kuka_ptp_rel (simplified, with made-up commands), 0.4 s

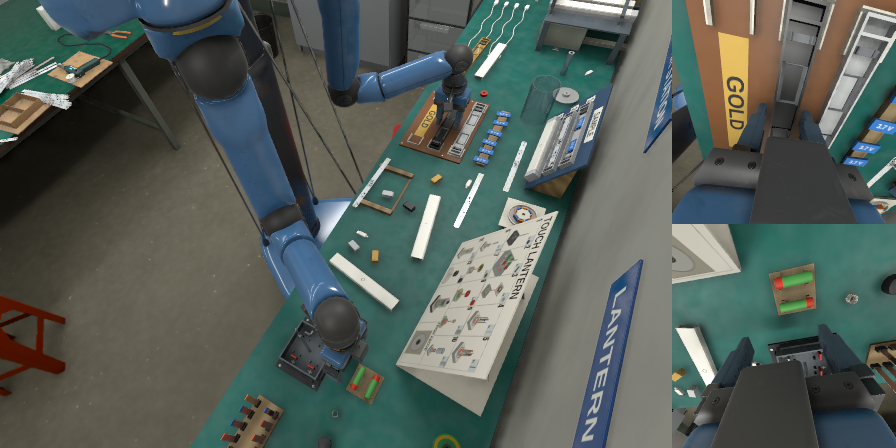R joints 33 7 107 0 -114 -33, 406 -423 61, 0 0 -100, 0 -100 0, 94. L joints 32 -12 119 0 -107 59, 315 363 19, 0 0 -100, 100 2 0, 48. Torso joints 599. Base. Camera 582 -574 908, -37 42 -83, 85 51 -12

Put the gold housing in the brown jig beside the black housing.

L: PTP_REL {A1 0.91, A2 1.02, A3 2.57, A4 0.00, A5 -3.60, A6 -0.92}
